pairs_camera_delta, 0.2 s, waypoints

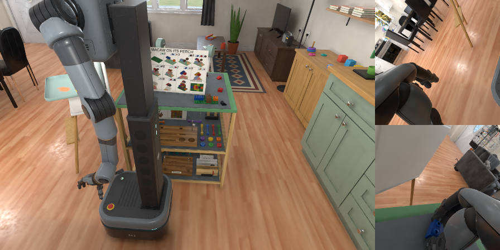R -400 -425 1756, -2 81 58, -66 -45 60, 25, tips 16 24 123, 25 66 125, 6 67 125, -13 42 57. L -473 328 1075, -22 86 46, 81 43 -40, 96, tips 17 13 122, 29 -106 123, 6 -107 125, -18 -107 121. Base. Camera 1520, 2 -81 -59

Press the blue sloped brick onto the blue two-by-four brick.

R: position x=+0 y=-18 z=-13 grip=-15 thumb thumb_x=+4 thumb_y=+31 thumb_z=-11 index index_x=-1 index_y=-17 index_z=-5 middle middle_x=+0 middle_y=-14 middle_z=-5 ring ring_x=+0 ring_y=-1 ring_z=+0 | L: index index_x=+0 index_y=+0 index_z=+0 middle middle_x=+0 middle_y=+0 middle_z=+0
